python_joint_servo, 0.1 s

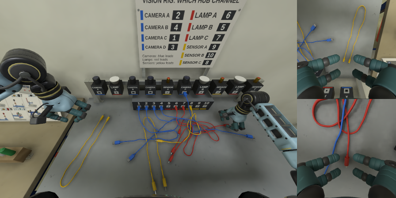R joints 13 58 -5 91 -122 99 172, 435 -472 33, -1 0 -100, 98 20 -1, 25, tips 19 -20 109, 19 20 109, -19 21 109, -19 -20 109. L joints 86 80 -66 131 -77 106 142, 346 287 236, -1 0 -100, 0 100 0, 25, tips 19 21 109, 19 -21 109, -19 -21 109, -19 21 109. Torso joints 734. Base. Head 0 47. Camera 133 0 575, 68 0 -73, 0 -100 0
right.servo_j([0.223, 1.007, -0.094, 1.583, -2.123, 1.724, 3.006])
right.gripper.move(0.025)
right.move_thumb(0.019, -0.020, 0.109)
right.move_index(0.019, 0.020, 0.109)
right.move_middle(-0.019, 0.021, 0.109)
right.move_ring(-0.019, -0.020, 0.109)
left.servo_j([1.503, 1.391, -1.154, 2.278, -1.342, 1.846, 2.486])
left.gripper.move(0.025)
left.move_thumb(0.019, 0.021, 0.109)
left.move_index(0.019, -0.021, 0.109)
left.move_middle(-0.019, -0.021, 0.109)
left.move_ring(-0.019, 0.021, 0.109)
torso.move(0.734)
base.move(0.000, 0.000, 0.000)
head.move(0.000, 0.815)

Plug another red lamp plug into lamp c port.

right.servo_j([0.229, 0.941, -0.080, 1.577, -2.193, 1.743, 3.008])
right.move_thumb(0.019, -0.021, 0.109)
right.move_index(0.019, 0.021, 0.109)
right.move_ring(-0.019, -0.021, 0.110)
left.servo_j([1.505, 1.391, -1.153, 2.279, -1.341, 1.847, 2.486])
left.gripper.move(0.026)
left.move_ring(-0.019, 0.020, 0.109)
